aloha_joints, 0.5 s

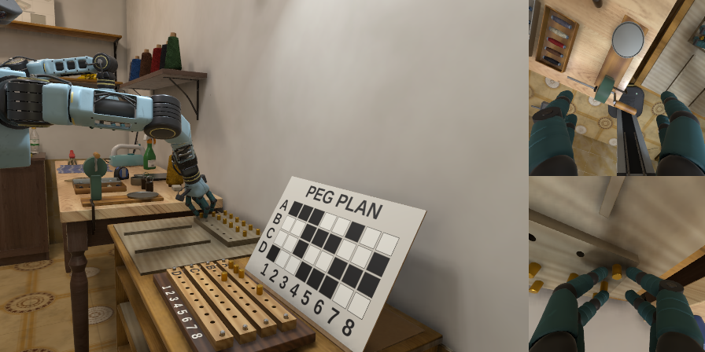R joints 88 37 -115 77 -108 45 142, 633 -226 50, 44 1 -90, -2 100 0, 23, tips 19 -19 131, 19 20 131, -19 20 131, -19 -19 131. L joints 117 31 -97 89 -67 97 -32, 480 111 340, 0 0 -100, 0 -100 0, 112, tips 19 66 131, 19 -66 131, -19 -66 131, -19 66 131. Torso joints 663. Base. Camera -326 -1101 383, 83 54 -15, 55 -84 4
[2.045, 0.535, -1.699, 1.545, -1.169, 1.698, -0.561, 1.00, 0.019, 0.066, 0.131, 0.019, -0.066, 0.131, -0.019, -0.066, 0.131, -0.019, 0.066, 0.131, 1.534, 0.649, -2.005, 1.351, -1.893, 0.791, 2.479, 0.20, 0.019, -0.019, 0.131, 0.019, 0.020, 0.131, -0.019, 0.020, 0.131, -0.019, -0.019, 0.131, 0.663, 0.000, 0.000, 0.000]

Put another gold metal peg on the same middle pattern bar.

[2.045, 0.535, -1.699, 1.545, -1.169, 1.698, -0.561, 1.00, 0.019, 0.066, 0.131, 0.019, -0.066, 0.131, -0.019, -0.066, 0.131, -0.019, 0.066, 0.131, 1.535, 0.649, -2.005, 1.351, -1.893, 0.791, 2.479, 0.00, 0.019, -0.010, 0.130, 0.019, 0.011, 0.131, -0.019, 0.010, 0.130, -0.019, -0.011, 0.131, 0.663, 0.000, 0.000, 0.000]
